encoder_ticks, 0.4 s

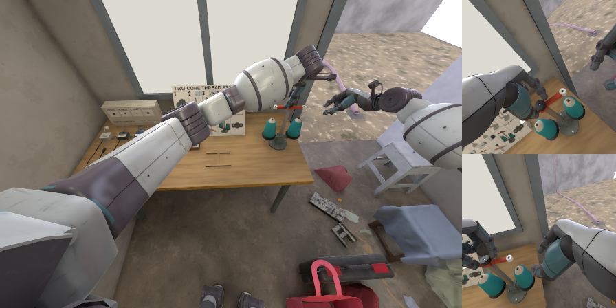R joints 66 53 -58 80 83 -38 40, 851 -300 281, 12 66 -74, 98 -17 0, 20, tips 21 30 153, 23 86 154, 8 54 93. L joints 76 5 -62 70 27 -85 56, 850 -128 289, 0 1 -100, -100 -7 0, 2, tips 2 -41 153, 42 -73 155, 9 -55 87. Torso joints 558. Base. Camera 117 15 752, 61 13 -78, 20 -98 0
2803,2650,1386,2963,2994,1611,2508,20,21,30,153,23,86,154,8,54,93,2917,2103,1346,2845,2355,1085,2691,2,2,-41,153,42,-73,155,9,-55,87,558,0,0,2048

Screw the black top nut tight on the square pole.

2803,2650,1386,2963,2994,1611,2507,21,22,30,153,23,86,154,8,55,92,2917,2103,1346,2844,2355,1085,2690,17,22,-32,152,24,-81,154,9,-55,87,558,0,0,2048
